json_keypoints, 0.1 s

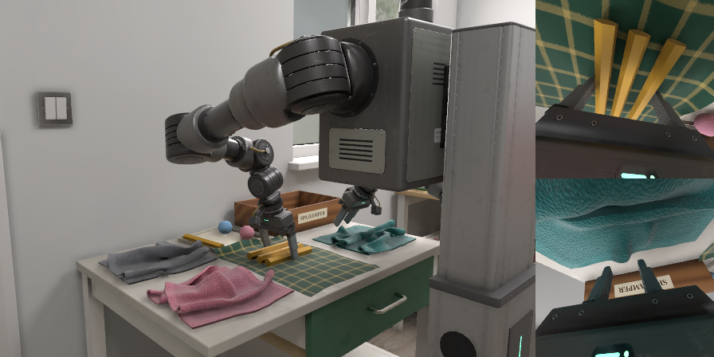R 490 -352 44, 57 0 -82, -1 100 0, 45. L 458 -39 19, 1 -27 -96, 100 3 0, 97. Base. Camera -420 796 410, 74 -66 -15, -67 -74 0
{"right": {"points": [421.4, -352.8, 141.9, 490.6, -385.0, 43.8, 490.2, -319.8, 43.7]}, "left": {"points": [456.8, -6.3, 134.0, 516.4, -37.4, 18.8, 399.9, -40.8, 18.4]}, "base": [0.0, 0.0, 0.000]}

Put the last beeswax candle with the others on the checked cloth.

{"right": {"points": [421.3, -353.0, 142.0, 490.5, -385.2, 43.9, 490.1, -320.0, 43.8]}, "left": {"points": [456.9, -6.3, 133.9, 515.1, -37.6, 18.7, 401.5, -40.8, 18.3]}}
